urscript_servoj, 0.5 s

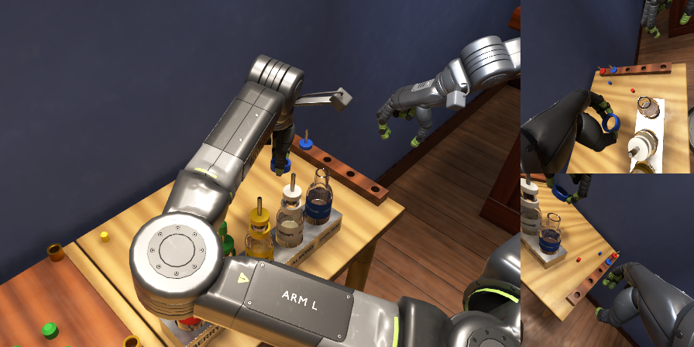R joints 115 54 -99 125 -103 65 -127, 433 -139 166, 0 1 -100, 91 42 0, 45, tips 15 17 124, 23 76 125, 6 77 126, -10 40 66, -21 39 59. L joints 110 44 -89 102 94 -74 22, 484 135 196, -13 11 -98, -77 61 17, 30, tips 15 -23 124, 24 -69 125, 6 -68 125, -10 -43 56, -22 -42 51. Torso joints 266. Base. Camera -27 530 775, 60 -41 -69, -56 -83 0
servoj([2.0073, 0.9388, -1.7245, 2.1887, -1.8020, 1.1326, -2.2230]) # right
rq_move(136) # right
set_thumb([0.015, 0.017, 0.124]) # right
set_index([0.023, 0.076, 0.125]) # right
set_middle([0.006, 0.077, 0.126]) # right
set_ring([-0.010, 0.040, 0.066]) # right
set_little([-0.021, 0.039, 0.059]) # right
servoj([1.9131, 0.7643, -1.5542, 1.7838, 1.6323, -1.2942, 0.3819]) # left
rq_move(175) # left
set_thumb([0.015, -0.023, 0.124]) # left
set_index([0.024, -0.069, 0.125]) # left
set_middle([0.006, -0.068, 0.125]) # left
set_ring([-0.010, -0.043, 0.056]) # left
set_little([-0.022, -0.042, 0.051]) # left
set_torso([0.266])
set_base([0.000, 0.000, 0.0000])

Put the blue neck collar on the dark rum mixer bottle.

servoj([1.9245, 1.1610, -1.7774, 2.2074, -1.9053, 1.0823, -2.3049]) # right
set_thumb([0.015, 0.016, 0.124]) # right
set_middle([0.006, 0.077, 0.125]) # right
set_little([-0.022, 0.039, 0.059]) # right
servoj([1.9551, 0.6238, -1.5621, 1.8782, 1.6210, -1.3193, 0.6344]) # left
rq_move(214) # left
set_thumb([0.016, -0.038, 0.120]) # left
set_index([0.023, -0.061, 0.124]) # left
set_middle([0.006, -0.060, 0.123]) # left
set_ring([-0.011, -0.044, 0.055]) # left
set_base([0.000, 0.000, -0.0002])
